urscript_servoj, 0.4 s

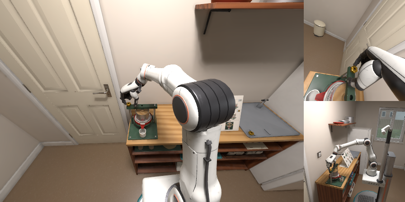R joints -13 15 96 22 61 -91, 607 255 255, 1 1 -100, 38 92 1, 31, tips 22 33 176, 22 109 179, 9 62 105, -14 57 94, -30 56 84. Torso joints 519. Base. Camera 25 151 774, 75 -7 -65, -9 -100 0
servoj([-0.2289, 0.2577, 1.6688, 0.3900, 1.0660, -1.5808])
rq_move(197)
set_thumb([0.022, 0.033, 0.176])
set_index([0.022, 0.109, 0.179])
set_middle([0.009, 0.062, 0.105])
set_ring([-0.014, 0.057, 0.094])
set_little([-0.030, 0.056, 0.084])
set_torso([0.519])
set_base([0.000, 0.000, 0.0000])

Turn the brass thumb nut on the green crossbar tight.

servoj([-0.2205, 0.3586, 1.5330, 0.3518, 1.1026, -1.5632])
rq_move(208)
set_thumb([0.022, 0.033, 0.177])
set_index([0.021, 0.095, 0.178])
set_base([0.000, 0.000, -0.0015])
